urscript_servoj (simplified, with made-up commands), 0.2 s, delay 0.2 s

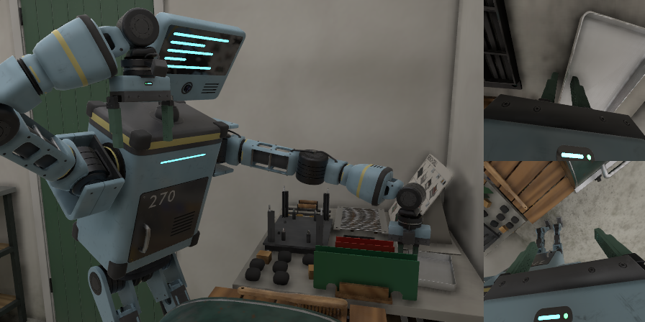R joints 158 54 -88 110 -48 115 -114, 325 -266 442, 0 0 -100, 0 -100 0, 110. L joints 101 24 -97 22 97 -78 102, 657 406 16, 0 0 -100, 97 25 0, 26. Torso joints 453. Base. Camera 961 -748 532, -62 77 -18, 78 62 -2
right: servoj([2.7539, 0.9471, -1.5411, 1.9258, -0.8298, 2.0091, -1.9819])
right: rq_move(0)
left: servoj([1.7687, 0.4275, -1.6873, 0.3846, 1.6870, -1.3612, 1.7797])
left: rq_move(196)
set_torso([0.453])
set_base([0.000, 0.000, 0.0000])

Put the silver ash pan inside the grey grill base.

right: servoj([2.7532, 0.9461, -1.5414, 1.9246, -0.8305, 2.0090, -1.9825])
left: servoj([1.7653, 0.4242, -1.6867, 0.3784, 1.6867, -1.3574, 1.7768])
left: rq_move(255)
set_base([0.000, 0.000, 0.0002])
